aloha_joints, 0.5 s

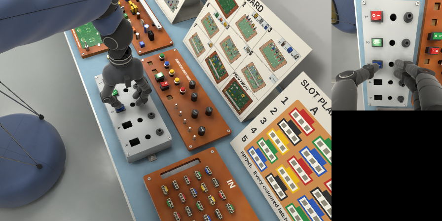R joints -16 121 7 120 -65 20 140, 562 -560 78, -1 1 -100, 99 -16 -1, 39, tips 0 -31 177, 15 30 179, -15 29 178. Torso joints 566. Base. Camera 394 -1055 779, 29 48 -83, 85 -52 1
[-0.284, 2.106, 0.129, 2.101, -1.142, 0.346, 2.450, 0.25, 0.000, -0.031, 0.177, 0.015, 0.030, 0.179, -0.015, 0.029, 0.178, 0.566, 0.000, 0.000, 0.000]

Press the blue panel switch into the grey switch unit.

[-0.307, 2.097, 0.130, 2.097, -1.126, 0.327, 2.449, 0.25, 0.000, -0.031, 0.177, 0.015, 0.030, 0.179, -0.015, 0.030, 0.178, 0.566, 0.000, 0.000, 0.000]
